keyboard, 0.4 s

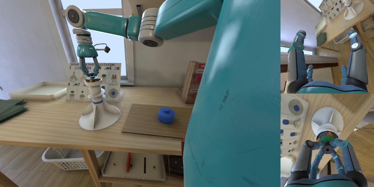R -236 111 455, -1 100 0, -36 0 -93, 20, tips 0 -15 122, 17 0 122, 0 18 122, -16 0 121. L -396 -88 -135, -29 48 83, 96 15 25, 126, tips 0 73 123, 73 0 123, 0 -73 123, -73 0 123. Base. Head -57 26. Camera 369, 0 43 90, 100 0 0

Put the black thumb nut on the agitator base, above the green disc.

R> e46 x14
